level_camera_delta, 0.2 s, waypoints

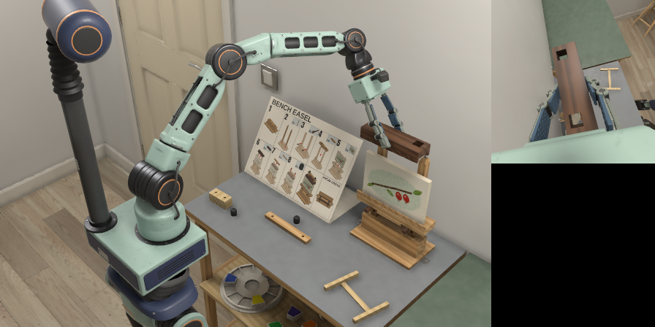R 364 926 1394, 40 81 -42, -74 0 -68, 56. Base. Camera 1350, -2 58 81, 100 4 0

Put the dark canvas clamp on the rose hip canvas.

R505500504500501500490 B500500500
